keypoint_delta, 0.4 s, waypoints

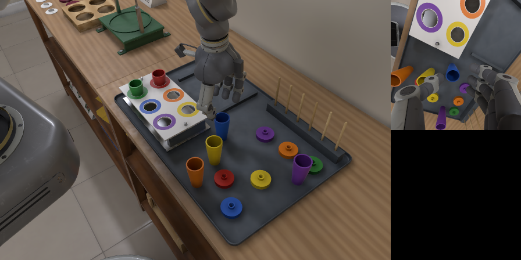R 26 558 621, 4 100 7, 51 -8 86, 54, tips 0 -40 176, 30 37 178, 0 37 178, -30 37 178. Camera 690, -4 73 68, 100 6 0

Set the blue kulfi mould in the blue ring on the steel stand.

R509509491498501496502501503t500500500i500500500r500500500
